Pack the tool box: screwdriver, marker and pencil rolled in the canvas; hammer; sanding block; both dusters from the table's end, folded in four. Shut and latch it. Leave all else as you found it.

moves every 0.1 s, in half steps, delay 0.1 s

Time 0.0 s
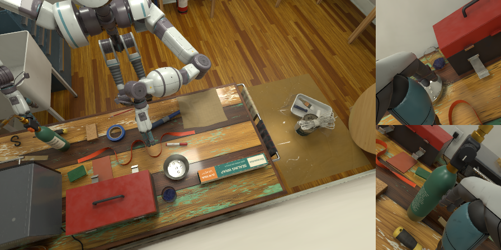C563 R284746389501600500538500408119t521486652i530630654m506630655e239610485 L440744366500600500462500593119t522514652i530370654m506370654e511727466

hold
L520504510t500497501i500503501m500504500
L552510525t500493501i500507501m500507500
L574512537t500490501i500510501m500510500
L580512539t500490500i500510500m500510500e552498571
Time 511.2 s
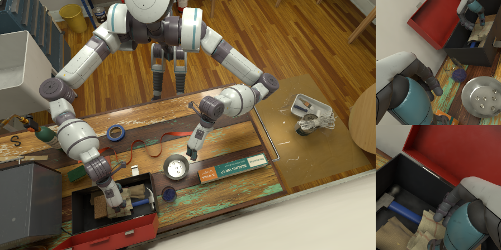C563 R415766287497599510527510404035t521530653i530586654m506586654e338700397 L506735340502600493541505591039t521472653i530412654m506412655e602725430

hold
hold
hold
R502518499504500502500
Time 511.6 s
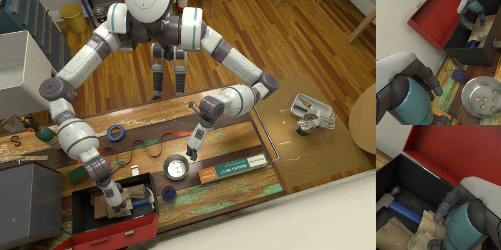C563 R415766287498599510527510404035t521530653i530586654m506586654e338700397 L506735340502600493541505591039t521472653i530412654m506412655e602725430

R502534499507500502500
R502542499507500502500
R502538499504500502500
R502530499503500500500
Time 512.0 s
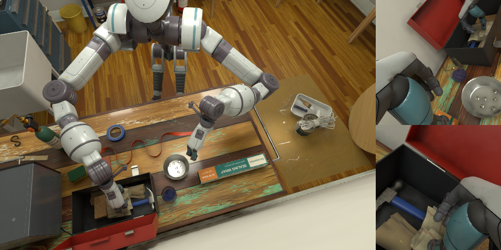C563 R415773287496599514527515405035t521530653i530586654m506586654e341704396 L506735340502600493541505591039t521472653i530412654m506412655e602725430

R500520500
R500516500
R500514500
R500510500
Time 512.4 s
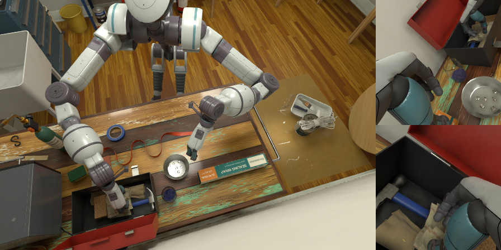C563 R415777287496599515527516405035t521530653i530586654m506586654e342706395 L506734340502600493541505591039t521472653i530412654m506412655e602725430

hold
hold
hold
R500502497508500504500
R502504496514500505500t500497500i500502500m500502500
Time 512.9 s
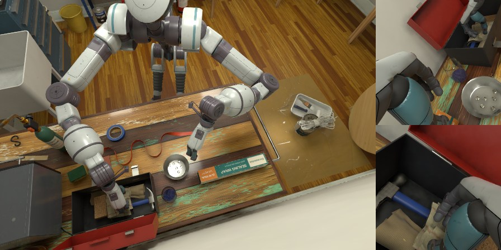C563 R415778287496599516527516405035t521530653i530586654m506586654e344706395 L506734340502600493541505591039t521472653i530412654m506412655e602725430

R505504496t500494500i500506500m500506500
R502502496t500491500i500509500m500509500
R500500497497500500500t500491500i500509500m500509500
R500500497
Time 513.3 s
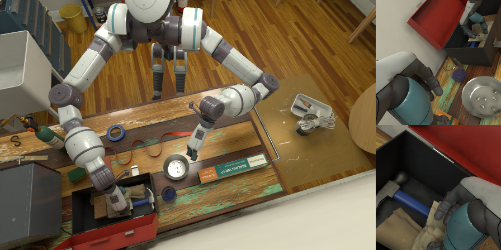C563 R415779286494598521527522406050t521523653i530593654m506594654e346706393 L506735340502600493541505591039t521472653i530412654m506412655e602725430

R499500496497500500500e499494498
R501500494497500500500
R502500496497500500500
R502500496497500500500
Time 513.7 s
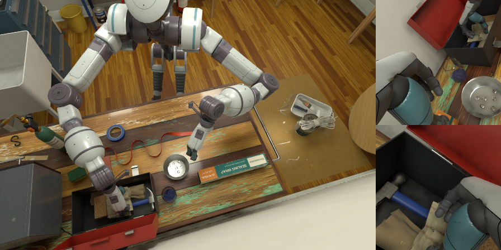C563 R415779285494598519527519406058t521519653i530597654m506598654e346705393 L506735340502600493541505591039t521472653i530412654m506412655e602725430

R502500496497500500500
R502500496497500500500
R500502497499500498500
hold
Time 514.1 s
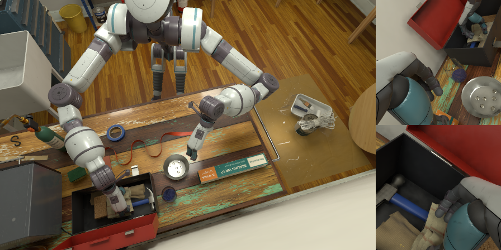C563 R416778284495598517527518405058t521519653i530597654m506598654e346705393 L506734340502600493541505591039t521472653i530412654m506412655e602725430

hold
hold
R502500499t501498500i500502500m500501500
R502500496t501495500i500505500m500505500
R502500496t500494500i500506500m500506500
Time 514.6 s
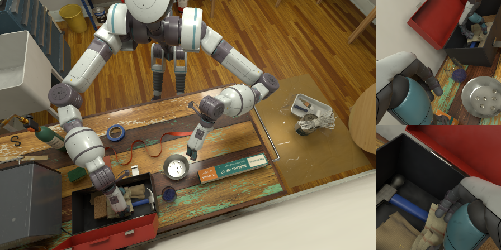C563 R416779284495598517527518405060t521518653i530598654m506598654e346706393 L506734340502600493541505591039t521472653i530412654m506412655e602725430

R502500496m500504500
R502502496
R502502496
R500500497
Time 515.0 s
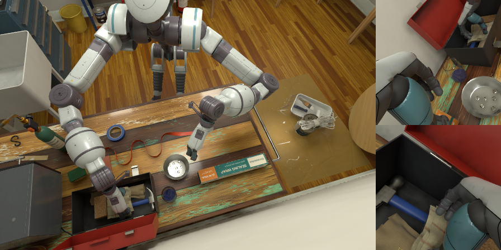C563 R416779283495598517527518405070t521513653i530603654m506603654e347706393 L506734340502600493541505591039t521472653i530412654m506412655e602725430

hold
hold
hold
hold
hold
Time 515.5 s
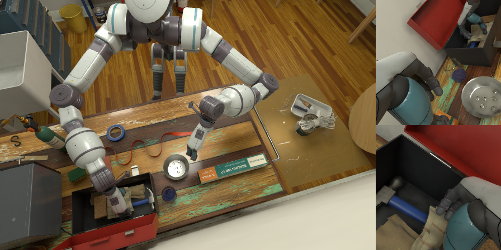C563 R416779282495598517527518405070t521513653i530603654m506603654e348706393 L506734340502600493541505591039t521472653i530412654m506412655e602725430

R500486503497500500500
R498472504
R499466506496500498500
R499466506493500498500
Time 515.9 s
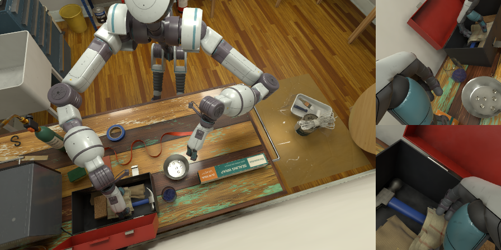C563 R416774283496599515527515405070t521513653i530603654m506603654e345704394 L506734340502600493541505591039t521472653i530412654m506412655e602725430

R494456509490500497500e467478516
R490442513486500495500e456472521
R487436515484500495500
R487438515482500493500
